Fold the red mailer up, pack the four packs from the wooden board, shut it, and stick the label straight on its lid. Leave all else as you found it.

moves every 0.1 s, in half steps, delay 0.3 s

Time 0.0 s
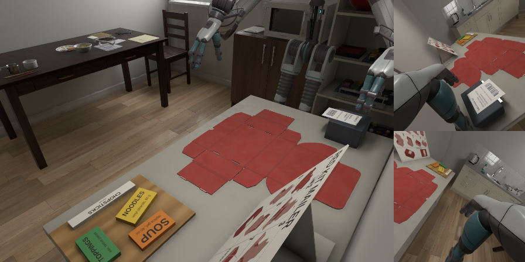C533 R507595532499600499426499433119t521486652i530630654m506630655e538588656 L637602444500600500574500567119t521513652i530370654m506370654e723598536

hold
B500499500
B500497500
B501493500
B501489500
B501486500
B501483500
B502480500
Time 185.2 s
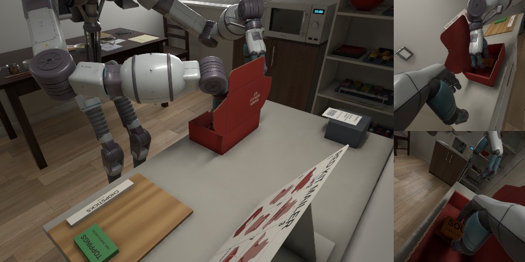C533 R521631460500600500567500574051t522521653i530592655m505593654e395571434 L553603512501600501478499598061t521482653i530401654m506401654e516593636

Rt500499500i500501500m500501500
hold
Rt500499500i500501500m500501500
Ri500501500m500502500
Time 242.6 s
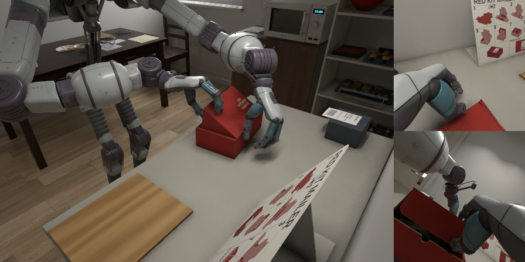C533 R506610447553577465567436462049t522523653i530593655m505592654e351590434 L540626426457589484432479570026t521465653i530418654m506418654e515581564

R504506501521506526500e535468482 Lt500503501
R499504504522506528500t499503500
R496502505522504530500t500504500m500499500 Lt500503501
R494504504521500532500t500506500i500498500m500497500 L501496503
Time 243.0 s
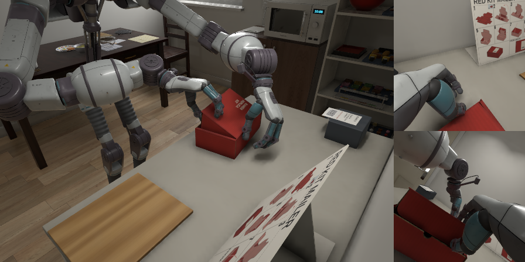C533 R506613447544585471573447456052t522521653i530593655m505593654e353587432 L540626426457589484432479570027t521465653i530418654m506418654e515581564

R495504503520500534500i500497500 L518462510500502500500
R497506503520500534500t500501500i500498500e542464486 L537426523501506498500
R499506504521500532500t499497500i500501500m501500500 L539418534504518493500t500498499
R499510504521500532500i500502500m501500500 L529440545508530488500
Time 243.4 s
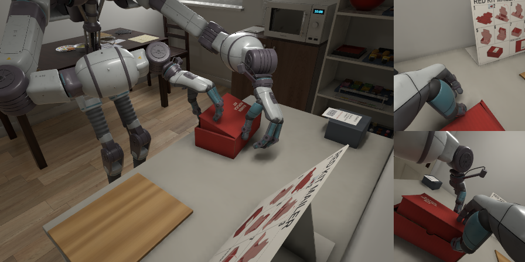C533 R504614448525595483581470449048t522525653i530592655m505594655e359580429 L540625426457589484432479570029t521468654i530418654m506418654e515581565

R497514501521500532500t500498500i500502500 L522460556511536487500
R500512500520500530500 L519466559511538487500t500499500
R501514498514500521500 L519472563511538487500e528468530
R502516501 L515472564511538487500
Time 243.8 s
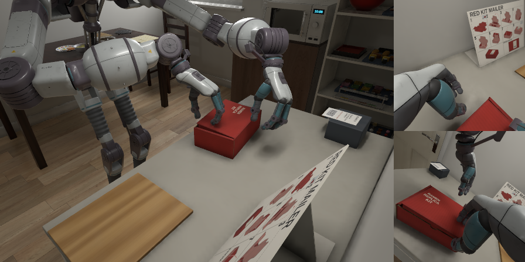C533 R503616449503600498584496446051t521523653i530593655m506594655e368574427 L547611434461592493441480579028t521466653i530418654m506418654e521574567

R497522501 L517470564511538487500
R497528501 L515472564510538489500
L518474562512538489500
L519474563513538487500
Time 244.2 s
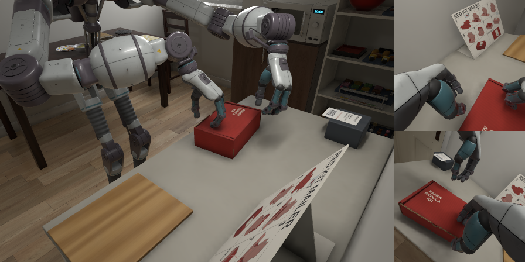C533 R503617449492600505584510446050t521523653i530593654m506593655e374573427 L551605448471595509462480590027t522466653i530418654m506418654e526568574

Ri500501500m499500500 L518474561513538487500
Rm499501500 L519474563511538487500
L515472564511538487500
Ri501502501 L516474566511538487500
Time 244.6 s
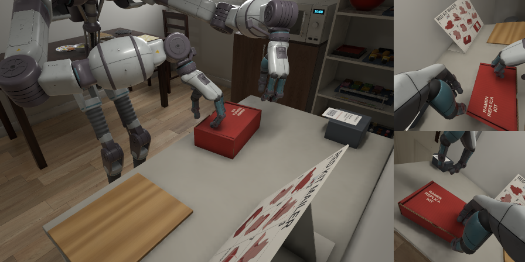C533 R503618449494600505584508446049t521523653i530592654m506592654e373573428 L554600462484596522485475596027t522466653i530418654m506418654e530563580

L512480567513538487500
Ri501502502m500502501 L507488570513538487500e515478545
L502496572513538487500e514482553
Re506498500 L499502573511538487500
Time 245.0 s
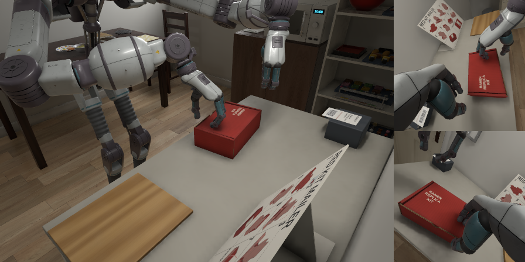C533 R503618449494600505584508446050t521523653i529592653m506593654e373574428 L558594476501595531508469595027t522466653i530418654m506418654e533559588

L495508574511538487500
Ri501503501 L495506574511538487500
L495508574513536487500
L494510576513536487500
